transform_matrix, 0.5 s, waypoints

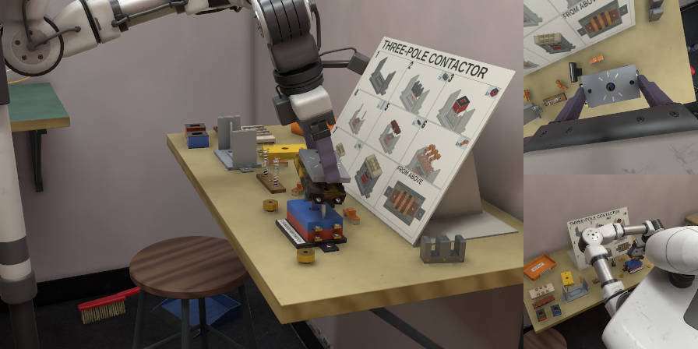R 481 -488 123, 31 -5 -95, -47 -88 -11, 91. Base. Camera -182 -1173 424, 59 74 -32, 78 -62 0
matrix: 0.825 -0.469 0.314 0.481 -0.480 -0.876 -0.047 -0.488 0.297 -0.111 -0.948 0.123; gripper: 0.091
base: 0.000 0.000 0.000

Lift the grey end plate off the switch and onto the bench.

matrix: 0.823 -0.476 0.312 0.481 -0.483 -0.874 -0.057 -0.487 0.299 -0.104 -0.948 0.131; gripper: 0.082
base: 0.000 0.000 -0.001
